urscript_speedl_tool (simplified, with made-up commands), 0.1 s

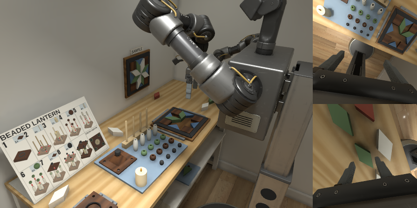R 434 710 1516, 0 100 0, 64 0 -77, 56. L 172 426 935, 0 100 0, 38 0 92, 110. Base. Camera 779, 1 47 88, 100 -3 0

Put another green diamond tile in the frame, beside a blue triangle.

right: speedl(in_tool([0.002, 0.005, 0.081, 0.00, 0.00, 0.00]), a=5)
right: rq_move(126)
left: speedl(in_tool([0.000, 0.000, 0.000, 0.00, 0.00, 0.00]), a=5)
left: rq_move(0)
set_base([0.000, 0.000, 0.00])
